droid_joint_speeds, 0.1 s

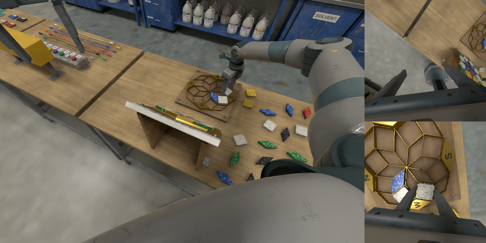R joints 74 51 -102 65 -89 64 -6, 659 -507 42, 0 0 -100, 36 -93 0, 60. L joints 113 33 -96 92 -70 96 -121, 621 174 469, 0 0 -100, 0 -100 0, 128. Torso joints 862. Base. Head -20 57. Camera 123 -25 734, 51 -19 -84, -34 -94 0

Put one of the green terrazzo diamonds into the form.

[0.12, 0.06, 0.01, 0.11, 0.00, 0.12, 0.04, 0.53, 0.00, 0.00, 0.00, 0.00, 0.00, 0.00, 0.00, 0.00, 0.000, 0.000, 0.000, 0.00, 0.00, 0.00]
